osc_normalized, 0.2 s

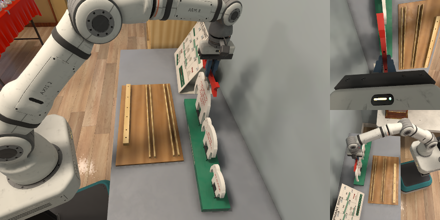R 725 15 301, 0 1 -100, -93 36 0, 11. Base. Camera 303 -446 732, 31 60 -73, 90 -43 3

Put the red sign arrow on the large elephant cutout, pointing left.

[-0.012, 0.001, -0.027, 0.000, 0.000, 0.000, 0.99, 0.000, 0.000, 0.000]
